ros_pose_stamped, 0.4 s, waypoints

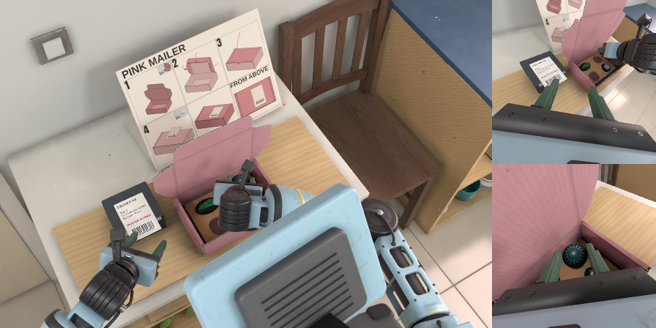R 666 -27 95, 69 -31 -65, -40 -92 1, 46. L 526 233 196, 66 -47 -58, -58 -81 0, 56. Base. Camera -30 228 1355, 50 -19 -85, -32 -95 3
right_pose: {position: {x: 0.6661, y: -0.0272, z: 0.0949}, orientation: {x: 0.890, y: -0.185, z: 0.408, w: 0.088}}
right_gripper: {position: 0.0464}
left_pose: {position: {x: 0.5260, y: 0.2326, z: 0.1958}, orientation: {x: 0.847, y: -0.272, z: 0.434, w: 0.141}}
left_gripper: {position: 0.0561}
base: {forward: 0.0000, left: 0.0000, turn_left: 0.000}

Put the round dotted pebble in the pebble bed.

right_pose: {position: {x: 0.6771, y: -0.0250, z: 0.0595}, orientation: {x: 0.890, y: -0.185, z: 0.408, w: 0.088}}
right_gripper: {position: 0.0397}
left_pose: {position: {x: 0.5261, y: 0.2327, z: 0.1959}, orientation: {x: 0.847, y: -0.272, z: 0.434, w: 0.141}}
